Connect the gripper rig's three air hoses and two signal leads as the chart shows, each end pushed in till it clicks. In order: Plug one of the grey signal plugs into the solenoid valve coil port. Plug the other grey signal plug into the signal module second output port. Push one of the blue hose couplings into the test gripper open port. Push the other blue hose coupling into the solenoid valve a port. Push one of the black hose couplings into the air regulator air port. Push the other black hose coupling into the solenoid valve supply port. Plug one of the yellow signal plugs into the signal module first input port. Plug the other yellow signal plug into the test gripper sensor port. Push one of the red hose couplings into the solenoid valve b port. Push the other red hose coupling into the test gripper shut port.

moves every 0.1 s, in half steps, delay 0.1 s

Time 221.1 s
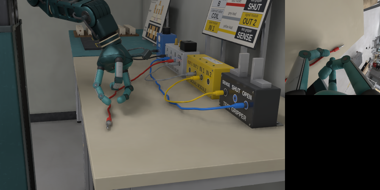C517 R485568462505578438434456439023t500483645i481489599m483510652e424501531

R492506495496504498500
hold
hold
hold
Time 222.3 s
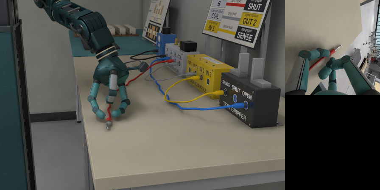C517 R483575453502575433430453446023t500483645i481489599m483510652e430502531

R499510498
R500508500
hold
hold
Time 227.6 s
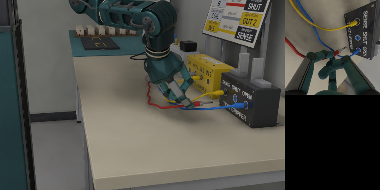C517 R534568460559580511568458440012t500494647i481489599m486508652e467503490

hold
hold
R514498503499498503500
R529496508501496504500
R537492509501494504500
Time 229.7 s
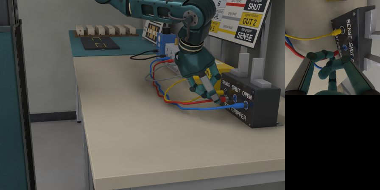C517 R552566464553584514574462444012t500495647i481489599m486508652e482497484

R512500504503500491500
R515500505501500487500
R519500504501500487500
R524498504502500492500
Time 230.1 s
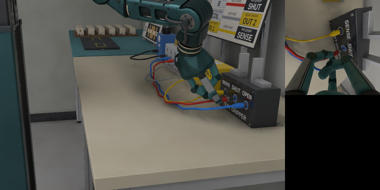C517 R553566465558580515572459443012t500495647i481489599m486508652e482497484

R525500505
R525498505
R530498506
R533498507
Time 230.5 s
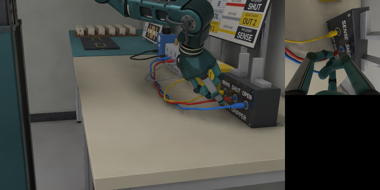C517 R555566465559580515571459443012t500494647i481489599m486508651e483496484

R539498508
R544498509
R542500509499498496500
R530498506
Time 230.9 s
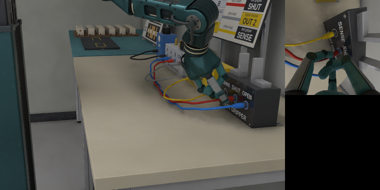C517 R558566466558580515571459443013t500494646i481489599m486508651e485495483

R528498506
R519498504
R508498502
R500500500
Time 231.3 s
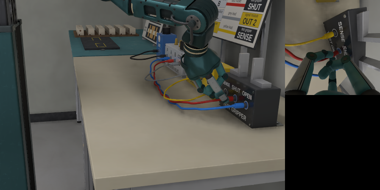C517 R558566466559579515571458443013t500494647i481489599m486508651e485495483

R494500499
R494498499
hold
R496500498
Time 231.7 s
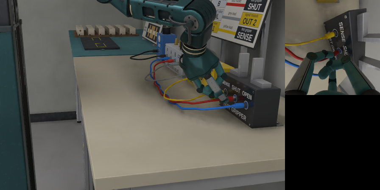C517 R557566466560579515570457443012t500495647i481489599m486508652e483496484

hold
Rt500494499m496503500
Rt500492501m495503500
Rt500492501m495503499
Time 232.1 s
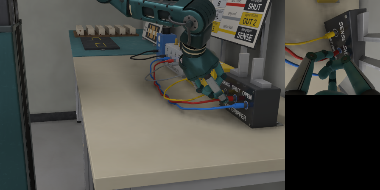C517 R557566466560579515571457443014t500493646i481489599m485509652e483496484

R500500500t500492501m497502500
R501500502t500492501m500500501
Rt500494500m501499501
Rt500498499
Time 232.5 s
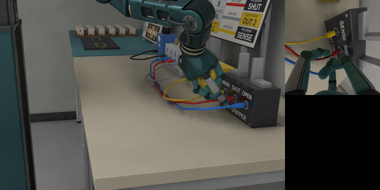C517 R557566465560579515570457443024t500482648i481489599m481511652e483496483

Rt500501498
Rt500502498
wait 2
R494484499
R487468499
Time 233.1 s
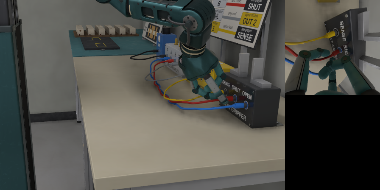C517 R557566465560579515570457443023t500483645i481489599m482510652e483496484

R472456497499502498500
R461450499499504496500
R454460525501506490500
R453474552500510486500
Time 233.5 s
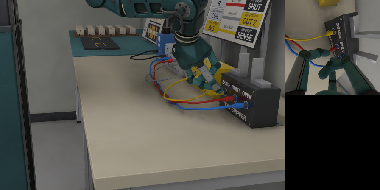C517 R552557465561578514569456442023t500483645i481489599m482510652e476500487

R449480572502510484500
R446476578503508486500
R443472578505506490500
R442470576507504488500
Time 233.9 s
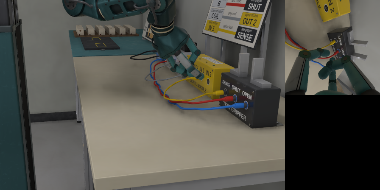C517 R541551478569571510560450438023t500483645i481489599m482510652e459506501

R443468573510502489500
R444466568510500489500
R456472553507500493500
R470480534507500496500
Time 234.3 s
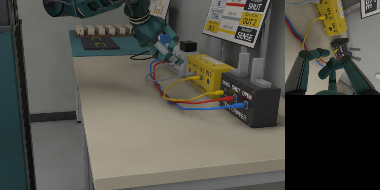C517 R528544494575565512555449433023t500483645i481489599m482510652e442507513

R483488518505498497500
R493494507
R499498503
hold
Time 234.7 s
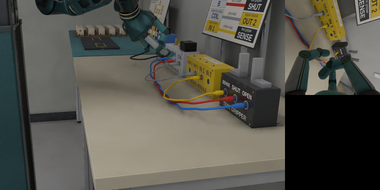C517 R524541499576563515554450432023t500483645i481489599m482510652e437506517

hold
hold
hold
hold
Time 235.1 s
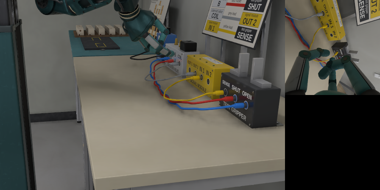C517 R524541499576563515554450432023t500483645i481489599m482510652e437506517

hold
hold
hold
hold
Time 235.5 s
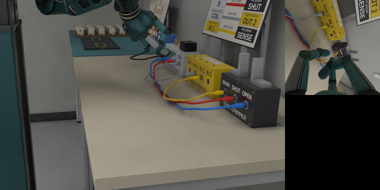C517 R524541499576563515554450432023t500483645i481489599m482510652e437506517

hold
hold
hold
hold
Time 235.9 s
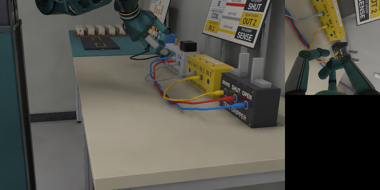C517 R524541499576563515554450432023t500483645i481489599m482510652e437506517

done
